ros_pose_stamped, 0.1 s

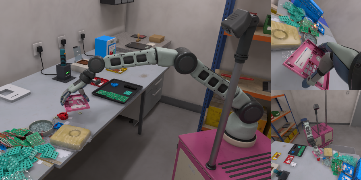R 449 821 94, 1 3 -100, -9 100 2, 81, tips 13 -21 97, 18 99 98, 3 99 100, -11 98 97, -24 90 84. Camera -606 928 688, 84 -33 -44, -33 -94 7
pose: {position: {x: 0.4491, y: 0.8206, z: 0.0943}, orientation: {x: -0.043, y: 0.999, z: 0.012, w: 0.006}}
gripper: {position: 0.0806}
thumb: {thumb_x: 0.0133, thumb_y: -0.0212, thumb_z: 0.0973}
index: {index_x: 0.0178, index_y: 0.0995, index_z: 0.0985}
middle: {middle_x: 0.0035, middle_y: 0.0986, middle_z: 0.1002}
ring: {ring_x: -0.0107, ring_y: 0.0983, ring_z: 0.0969}
little: {little_x: -0.0238, little_y: 0.0901, little_z: 0.0841}

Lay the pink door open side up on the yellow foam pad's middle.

pose: {position: {x: 0.4118, y: 0.8289, z: 0.0947}, orientation: {x: -0.121, y: 0.993, z: 0.012, w: 0.004}}
thumb: {thumb_x: 0.0101, thumb_y: -0.0192, thumb_z: 0.0978}
index: {index_x: 0.0177, index_y: 0.0911, index_z: 0.1026}
middle: {middle_x: 0.0040, middle_y: 0.0931, middle_z: 0.1018}
ring: {ring_x: -0.0105, ring_y: 0.0931, ring_z: 0.0987}
